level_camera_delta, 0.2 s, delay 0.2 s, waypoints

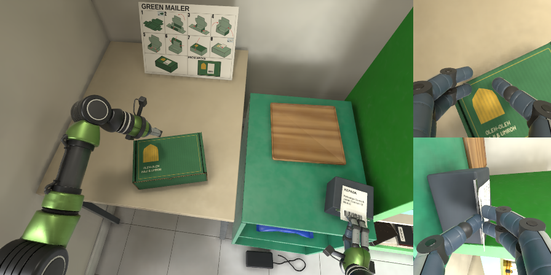R 412 776 138, 31 21 93, 7 -98 20, 0, tips 0 -6 145, 12 6 146, -12 5 147. L -215 676 423, 8 87 48, 91 13 -38, 23, tips 0 21 145, 12 -20 146, -12 -20 146. Base. Camera 859, -3 87 49, 100 4 0

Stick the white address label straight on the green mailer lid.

R480456488500500500501t500514493i500489495m500486493 L500501500499500500501t500500500i500500500m500500500 B500500500
